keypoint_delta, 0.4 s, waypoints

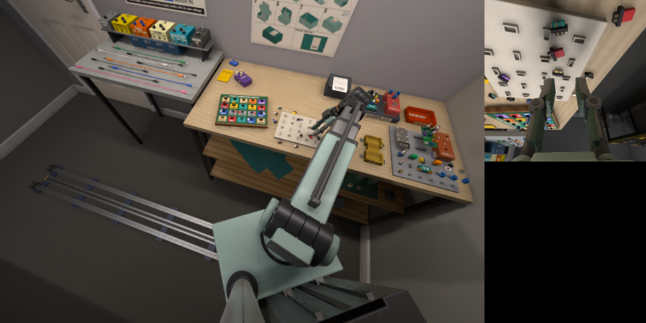R 362 707 572, -41 91 4, -9 0 -100, 28. Base. Camera 790, 0 87 49, 100 0 0

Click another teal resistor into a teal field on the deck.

R555520505492499492501499491 B500500500
